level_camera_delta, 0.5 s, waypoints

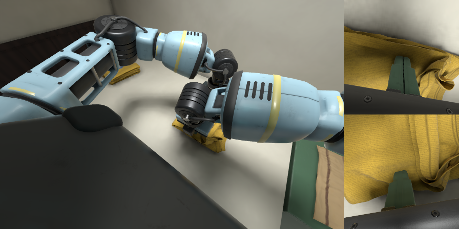R 91 398 221, 20 96 18, 79 -6 -61, 0. L 165 396 319, 4 100 -7, 78 -8 -62, 0. Base. Head 38 53. Camera 427, 0 80 60, 100 0 0

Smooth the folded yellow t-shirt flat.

R500501500500500500502 L500504499500500500505 B500500500
